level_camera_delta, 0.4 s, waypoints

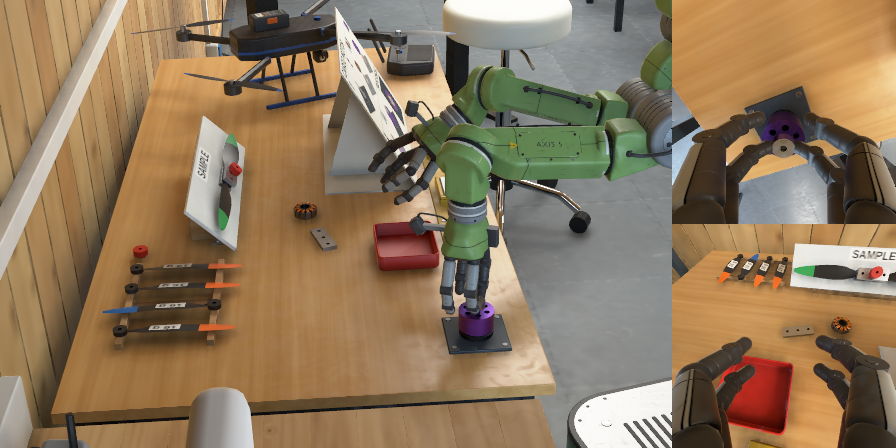R 57 871 1766, -76 62 -19, -23 0 97, 71, tips 18 -43 147, 18 43 147, -18 43 147, -18 -43 147. L 167 926 1447, 0 100 0, 35 0 94, 42, tips 19 29 147, 18 -29 147, -18 -19 146, -18 18 146. Base. Camera 994, -2 48 88, 100 4 0

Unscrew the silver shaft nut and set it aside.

R500500500500500500501t500500500i500500500m500500500r500500500 L501500486500404501499t500500500i500500500m500512496r500489496 B500500500
